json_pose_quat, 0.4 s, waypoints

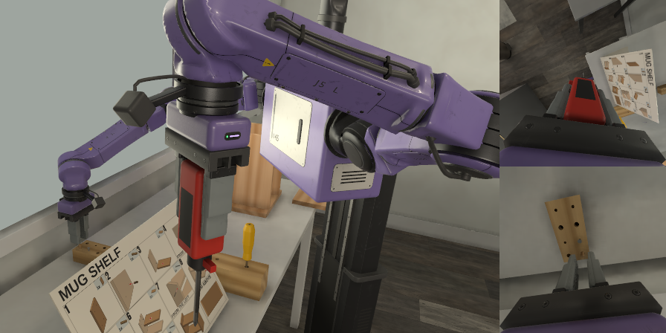R 619 -264 838, 0 0 -100, 63 78 0, 21. L 460 451 1243, 2 0 -100, 28 -96 1, 46. Base. Camera 572 857 1458, -36 -87 -34, -93 35 7
{"right": {"position": [0.619, -0.264, 0.838], "rotation": [0.001, 0.334, 0.942, -0.001], "gripper": 0.021}, "left": {"position": [0.460, 0.451, 1.243], "rotation": [0.003, 0.990, 0.140, 0.010], "gripper": 0.046}, "base": [0.000, 0.000, 0.000]}

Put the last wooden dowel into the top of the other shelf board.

{"right": {"position": [0.618, -0.264, 0.814], "rotation": [0.002, 0.333, 0.943, 0.000]}, "left": {"position": [0.460, 0.450, 1.244], "gripper": 0.036}}
